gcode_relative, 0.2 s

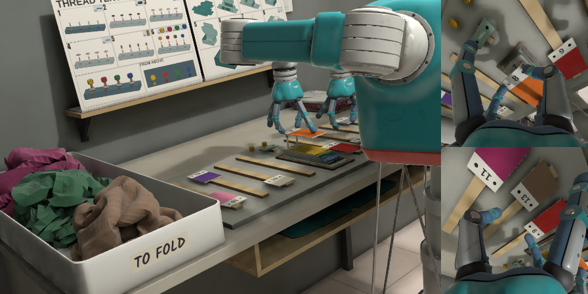R 356 -216 71, 0 -1 -100, 20 98 -1, 58, tips 0 -36 123, 97 0 108, 0 35 124, -92 0 112. L 438 -67 92, 0 -1 -100, -20 -98 1, 42, tips 0 27 123, 76 0 121, 0 -28 122, -81 0 120. Base. Camera -318 1101 456, 63 -73 -27, -77 -62 -13

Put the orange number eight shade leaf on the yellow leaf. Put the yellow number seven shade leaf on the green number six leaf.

T2 G91 G1 X0.1 Y0.6 Z-3.4 A0.0 B0.0 C0.0 S27.3
